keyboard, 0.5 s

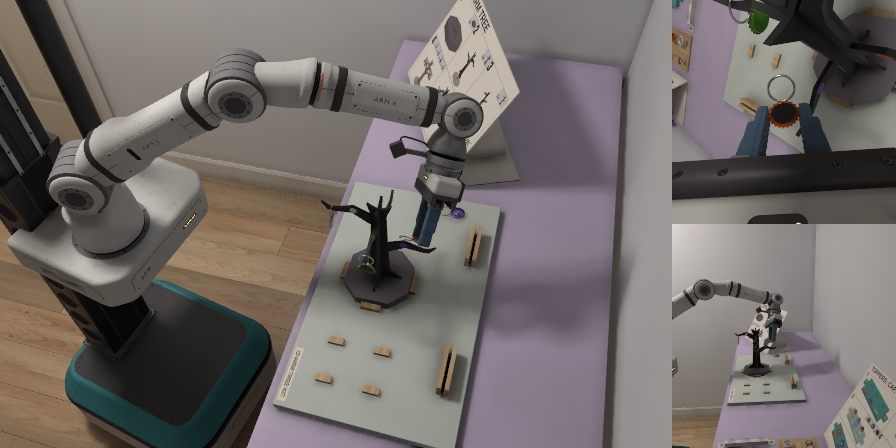R 98 943 725, -29 79 -53, -16 51 84, 29. Base. Camera 1915, -5 78 63, 100 6 0

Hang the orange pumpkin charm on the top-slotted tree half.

> d5 f36 w97 k9 q28 j25 x10
